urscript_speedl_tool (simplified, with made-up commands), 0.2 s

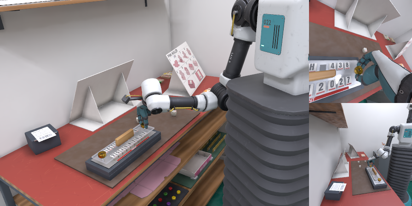R -87 549 1033, 0 100 -1, -33 1 94, 24, tips 14 27 124, 24 67 125, 6 66 124, -10 43 56, -22 42 50. Base. Camera 637, -3 40 92, 100 7 0

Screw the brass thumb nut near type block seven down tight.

speedl(in_tool([0.002, 0.005, 0.005, 0.00, 0.01, -1.31]), a=5)
rq_move(178)
set_thumb([0.001, -0.006, 0.000])
set_index([0.000, 0.007, 0.000])
set_middle([0.000, 0.008, -0.001])
set_ring([0.000, 0.000, 0.000])
set_little([0.000, 0.000, 0.000])
set_base([0.000, 0.000, 0.00])
